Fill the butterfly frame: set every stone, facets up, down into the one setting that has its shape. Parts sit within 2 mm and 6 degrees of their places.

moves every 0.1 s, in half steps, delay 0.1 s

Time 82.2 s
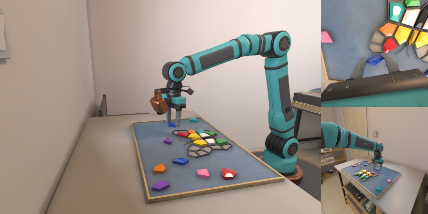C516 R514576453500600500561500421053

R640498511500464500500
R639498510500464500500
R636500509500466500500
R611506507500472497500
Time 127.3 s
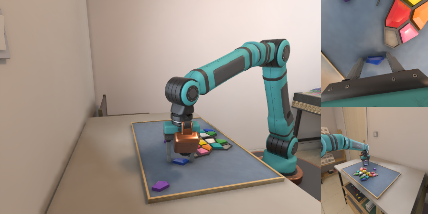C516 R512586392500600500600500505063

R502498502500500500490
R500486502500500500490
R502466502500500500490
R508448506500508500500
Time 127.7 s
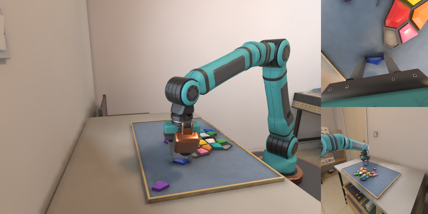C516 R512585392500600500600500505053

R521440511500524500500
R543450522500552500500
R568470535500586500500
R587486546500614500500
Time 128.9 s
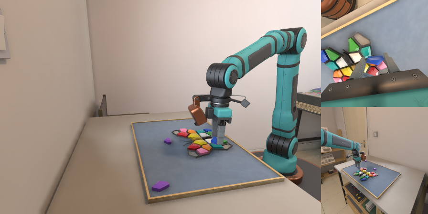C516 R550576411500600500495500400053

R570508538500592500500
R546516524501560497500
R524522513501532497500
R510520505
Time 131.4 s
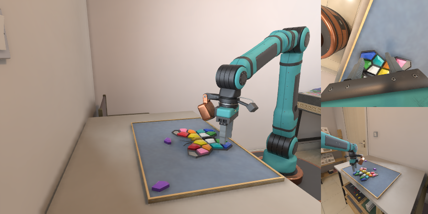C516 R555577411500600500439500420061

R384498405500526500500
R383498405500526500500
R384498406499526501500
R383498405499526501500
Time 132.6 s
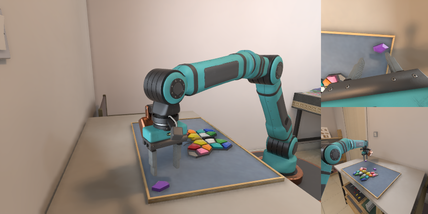C516 R497578364501600501411501454061

R486514488
hold
hold
R501498503
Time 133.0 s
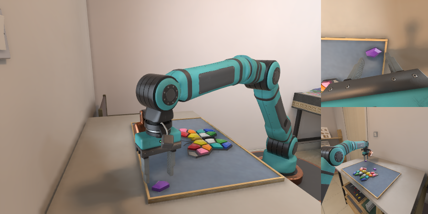C516 R494580361500600500410500456061

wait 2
R501510503
R501522503500502500500
R501528503
R501522503
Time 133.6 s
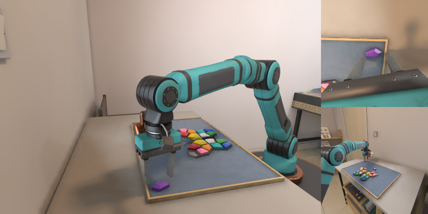C516 R494582361500600500410500456061

hold
R501500503500500500460
R501496503500500500460
R502496501500500500460
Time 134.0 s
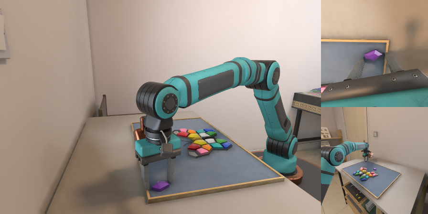C516 R494585362500600500410500456060

R502498501500500500490
R504494502500500500490
R503476504498500499490
R502456505498498499500
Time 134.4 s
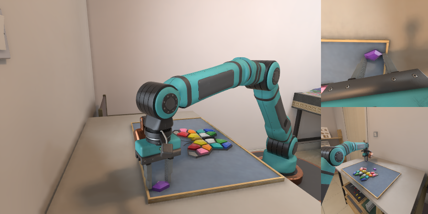C516 R494585361500600501410500456046

R505442522499492502500
R510442547499484502500
R520460590500472500500
R525476627500458500500
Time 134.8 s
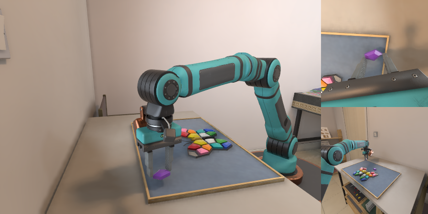C516 R495577366500600500413500451046

R531490653500450500500
R531496661500446500500
R534498663500446500500
R532498662500446500500
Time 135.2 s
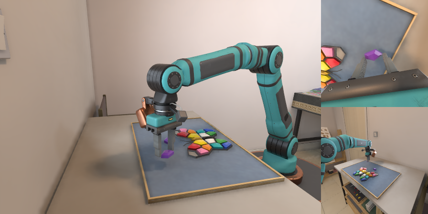C516 R500575390500600499430500429046

R534496662501446501500
R533496664501446502500
R534496662503446501500
R534496662502446499500
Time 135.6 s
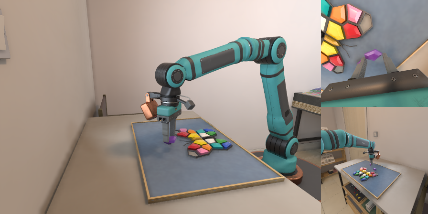C516 R505576417500600499456499410046

R533496661502446499500
R532498656500448500500
R527504630500456500500
R522512596500468500500
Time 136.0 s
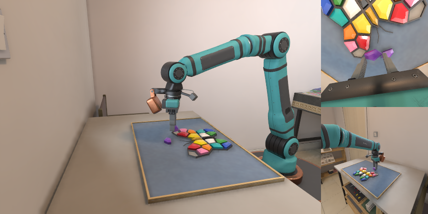C516 R510576444500600499485499401046

R512520553502482500500
R506524524
hold
hold
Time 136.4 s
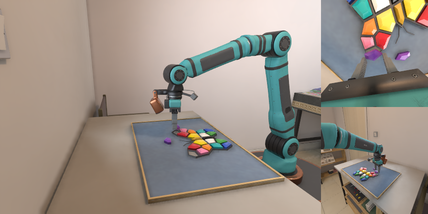C516 R512579453500600500496500400046

hold
R502498500
hold
hold
hold
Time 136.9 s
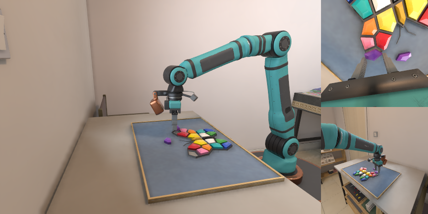C516 R512580453500600500496500400046

hold
R502496498
hold
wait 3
R500510502
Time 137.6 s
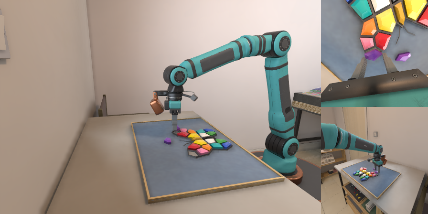C516 R512580453500600500496500400046

R500520502
R500526502
R502520500
R502512500
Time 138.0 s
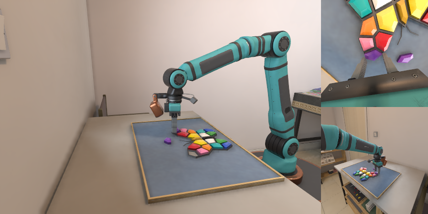C516 R512583453500600500496500400046

R502506500500500500510
R502502500500500500505
hold
hold
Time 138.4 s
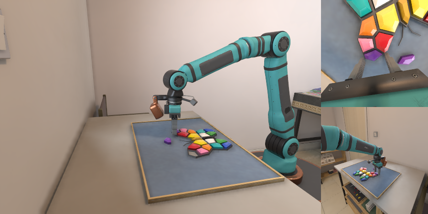C516 R512585453500600500496500400056

hold
hold
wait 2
R500494502
R502476502
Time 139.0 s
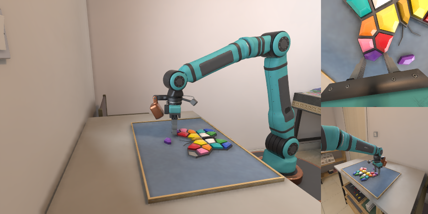C516 R512585453500600500496500400051

R498458494500498500500
R482452459500488500500
R461462416500478500509
R445484383500470500500
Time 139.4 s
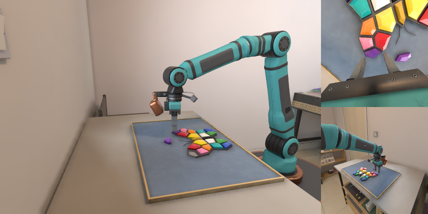C516 R511579451500600500498500400051

R443504377500468500500
R461514412
R481518454498488502500
R494512487
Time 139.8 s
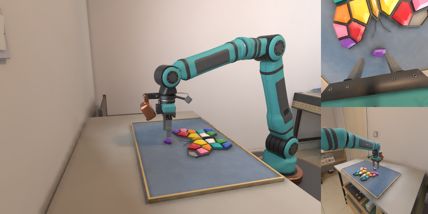C516 R502579432501600501514501401060

hold
hold
hold
hold
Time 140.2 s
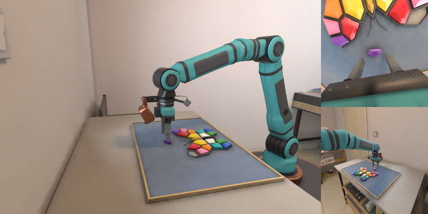C516 R501581431500600500516500401060

R502510500
R502522500
R502528500
R502522502
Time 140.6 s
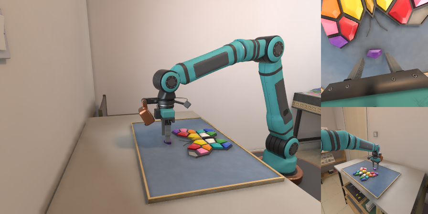C516 R502583430500600500516500401060

R502510502
R502502502500500500460
R502498500500500500460
R502498500500500500460
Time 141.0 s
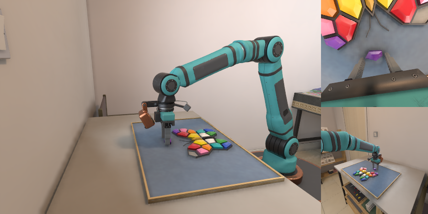C516 R501586431500600500516500401048

R502498500500500500490
R502494502500500500490
R502476502500500500490
R502456498
R512442486500496500500
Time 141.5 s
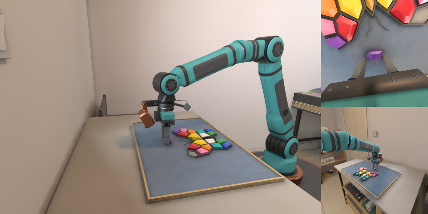C516 R501584431500600500516500401047

R525444468500490500500
R551462435500480500500
R571480409500472500500
R587492389500466500500
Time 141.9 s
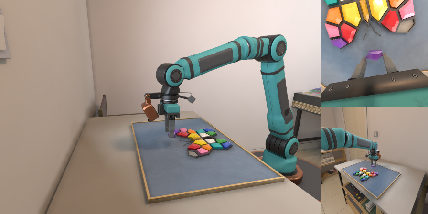C516 R506576424500600500523500403047

R589498387500466500500
R575504406498472499500
R555512431498480499500
R531520463498488499500
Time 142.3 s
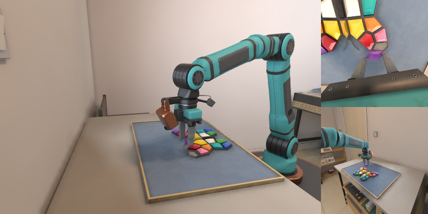C516 R520576406500600501540501408047

R514522484
R505516498
hold
hold
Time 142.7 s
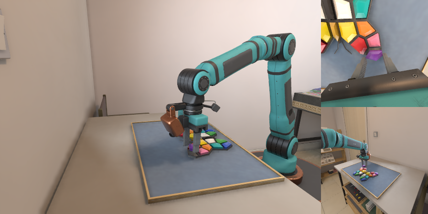C516 R523580402500600500544500410047

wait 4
R500496504
hold
hold
hold
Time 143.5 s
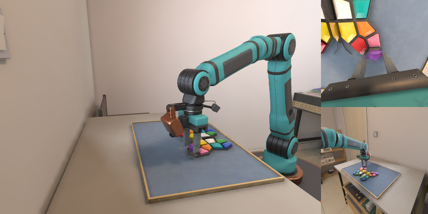C516 R523580403500600500544500410047

hold
R499510502
R499520502
R499526502
R501520503
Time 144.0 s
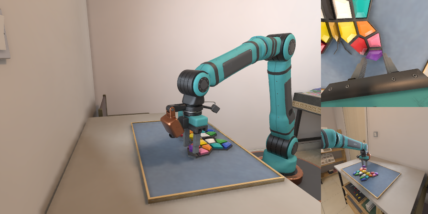C516 R522582403500600500544500410047

R503512504
R503504504500500500510
R501502503500500500505
hold
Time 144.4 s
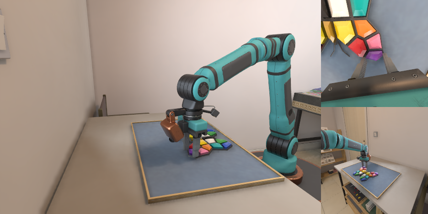C516 R523585403500600500544500410050

hold
R502492501
R502476501
R505452504500492500500
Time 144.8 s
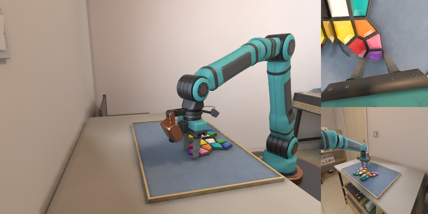C516 R522585403500600500544500410052

R523420527500456500500
R545396549500412500540
R560392568500380500540
R562406570500374500540
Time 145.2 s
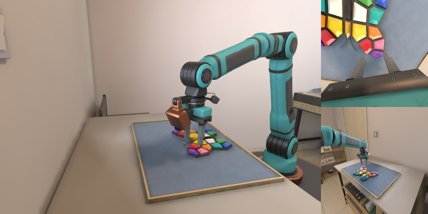C516 R527572407500600500568500427064

R544442552500408500536
R524472528499450498500
hold
hold
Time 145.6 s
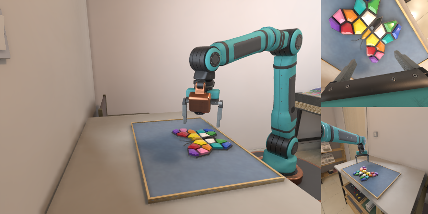C516 R534562415500600500595500468110

hold
hold
hold
hold
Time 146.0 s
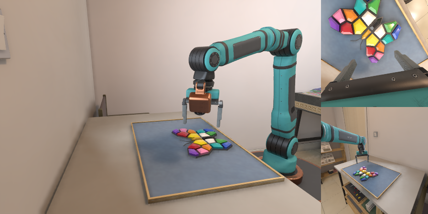C516 R534562415500600500595500469110

hold
hold
hold
hold
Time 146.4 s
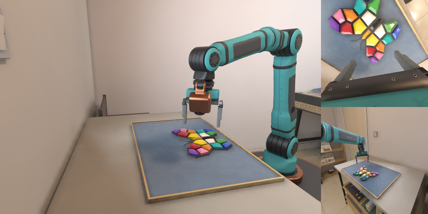C516 R534562415500600500595500468110

done
